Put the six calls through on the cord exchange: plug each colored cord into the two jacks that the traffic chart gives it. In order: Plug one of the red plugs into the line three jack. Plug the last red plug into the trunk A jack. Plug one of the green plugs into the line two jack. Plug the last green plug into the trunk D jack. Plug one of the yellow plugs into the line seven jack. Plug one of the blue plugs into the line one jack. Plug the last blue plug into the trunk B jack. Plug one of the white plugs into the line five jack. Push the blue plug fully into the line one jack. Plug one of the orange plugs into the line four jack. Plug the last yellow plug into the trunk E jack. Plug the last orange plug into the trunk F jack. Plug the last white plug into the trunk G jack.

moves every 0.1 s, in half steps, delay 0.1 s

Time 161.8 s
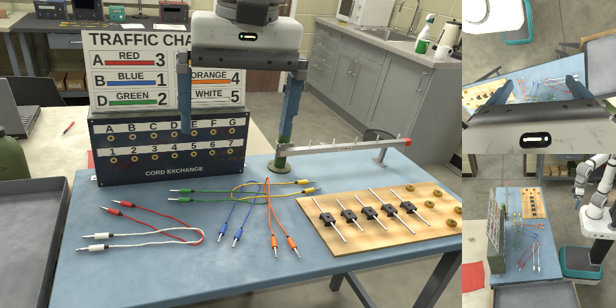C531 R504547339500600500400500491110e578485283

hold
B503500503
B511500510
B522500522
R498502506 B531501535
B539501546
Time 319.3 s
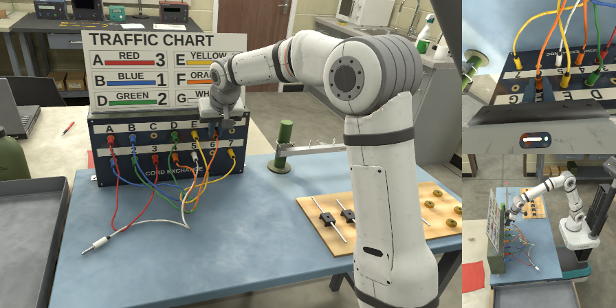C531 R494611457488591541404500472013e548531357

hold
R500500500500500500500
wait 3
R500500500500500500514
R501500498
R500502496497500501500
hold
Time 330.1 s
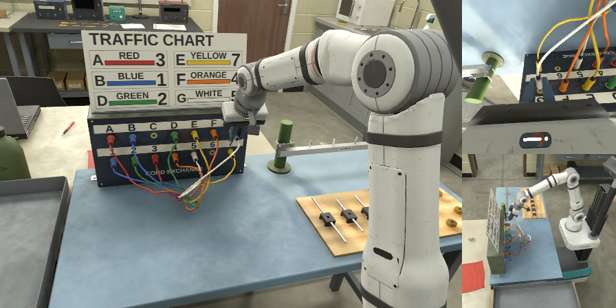C531 R509611456487589544404500472013e555528352

R496500514
R496500514
R496500514
R495500516
R496500519
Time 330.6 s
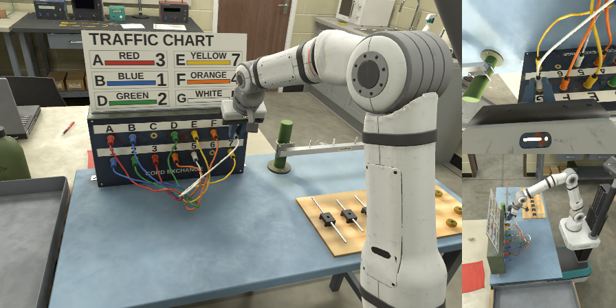C531 R509611458488589543404500472013e554529354

R494502522
R495500520
R496500519
R495500520
R501502503500500500500
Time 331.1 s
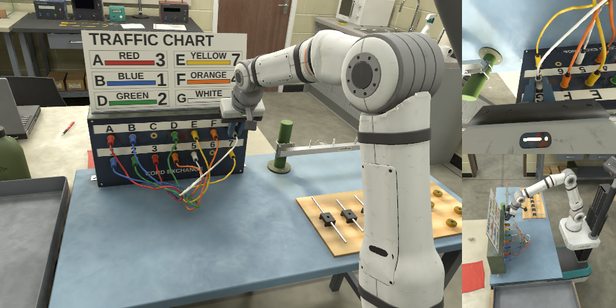C531 R508611460488589543404500472013e553530356

hold
hold
R501500503
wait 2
R500500500503500499500
R501500498
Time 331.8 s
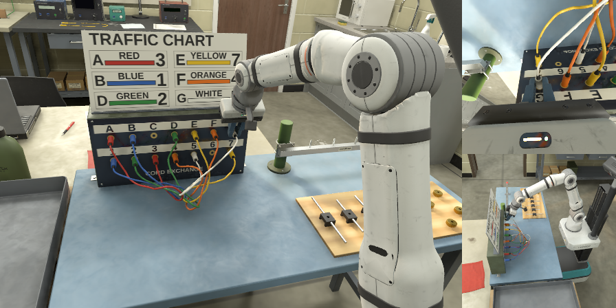C531 R508611460487589543404500472013e553530356

R502500497
hold
hold
R501498498500500500500
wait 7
R501500498499500502514
R501496494
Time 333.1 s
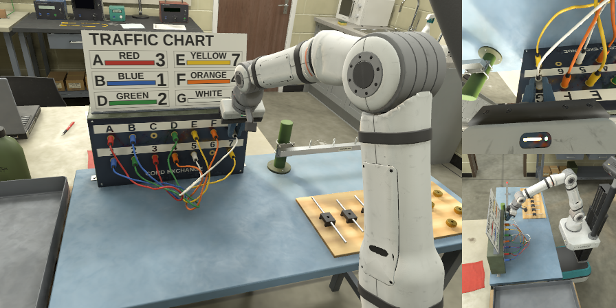C531 R508611460488589544404501472013e554529355

R506482482
R510462467
R517448445
R523448425500500500540
R541458411500500500540
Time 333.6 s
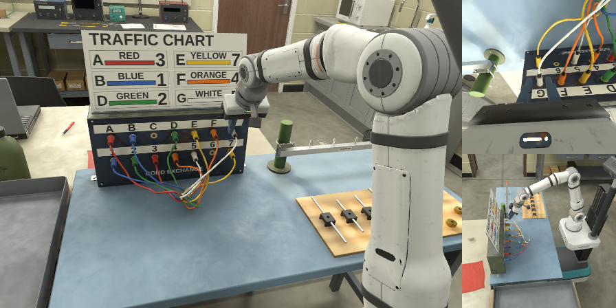C531 R510605454487589544404500472027e557526348

R561470406498500499540
R573484416498502499540
R580492429500502500540
R576498443500500500540
R567500454500500500538
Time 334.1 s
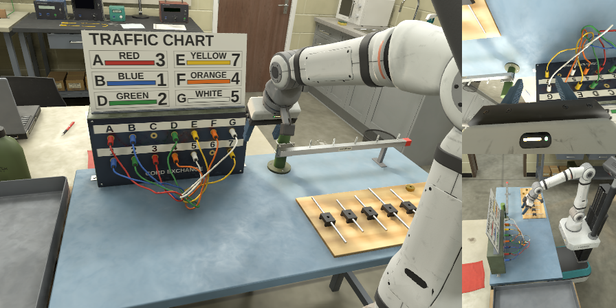C531 R526598431487588545404500472072e569522323

R554500464
R542500472
R530498481
R522498487
R510500494
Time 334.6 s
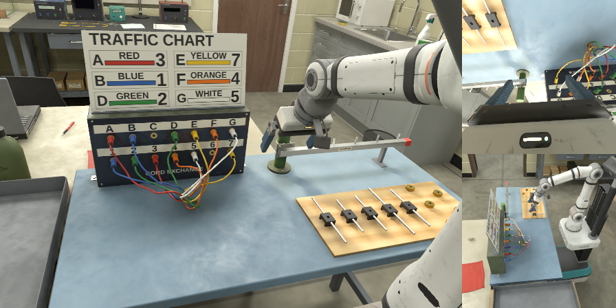C531 R539597422487588545404500472110e574522309

hold
hold
R500500500
hold
hold
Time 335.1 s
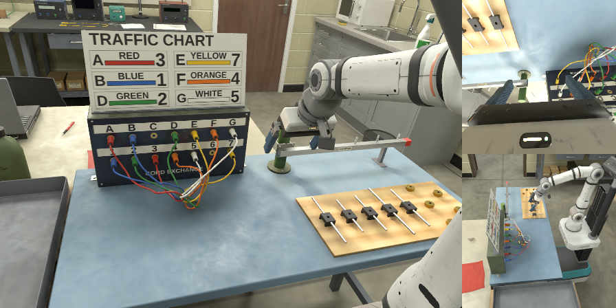C531 R541597421487588545404500472110e574522308

hold
hold
hold
hold
hold
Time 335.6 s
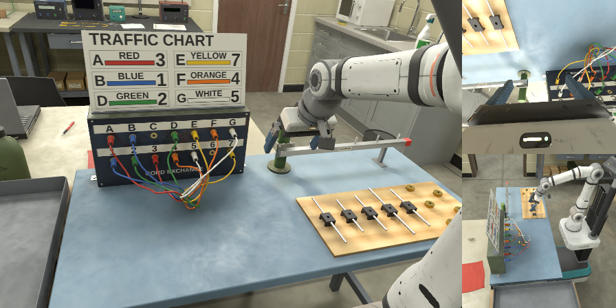C531 R541597421487588545404500472110e574522308

done
